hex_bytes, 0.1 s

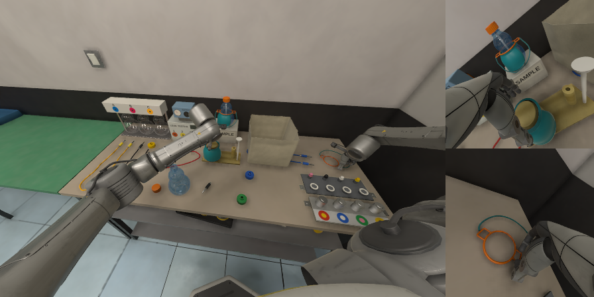R 624 599 520, 0 100 0, 77 0 64, 8, tips 17 34 122, 18 70 123, 7 47 76, -11 44 67. L -54 489 598, 0 100 0, -10 0 -99, 92, tips 10 3 134, 25 -105 136, 6 -105 135, -11 -106 131. Base. Head -18 42. Camera 602, 0 67 74, 100 0 0

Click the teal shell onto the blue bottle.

800800800800800800FFF8008008008008008008008008008008008007F88048478008008001DC800800800800800800800800800800800800800800800800800
